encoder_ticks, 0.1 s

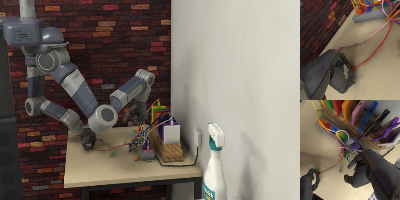R joints 38 44 -60 88 55 -106 49, 419 -123 163, -65 35 -68, 71 -5 -70, 9, tips 15 29 124, 16 64 125, 7 44 74, -10 40 66, -21 39 60. L joints -40 -1 -32 88 -40 -103 110, 274 27 1, 7 6 -100, -73 -67 -9, 0, tips 18 -36 105, 19 -57 109, 6 -45 63, -10 -43 56, -22 -42 51. Torso joints 674. Base. Camera -204 -1754 739, 40 88 -26, 91 -41 -1
2478,2546,1362,3053,2672,842,2606,9,15,29,124,16,64,125,7,44,74,-10,40,66,-21,39,60,1598,2032,1689,3049,1593,875,3301,0,18,-36,105,19,-57,109,6,-45,63,-10,-43,56,-22,-42,51,674,0,0,2048

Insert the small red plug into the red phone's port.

2477,2546,1362,3052,2672,842,2606,10,15,29,124,16,64,125,7,44,74,-10,40,66,-21,39,60,1599,2030,1690,3044,1594,882,3304,0,18,-42,103,20,-49,103,6,-45,63,-10,-43,56,-22,-42,51,674,0,0,2048
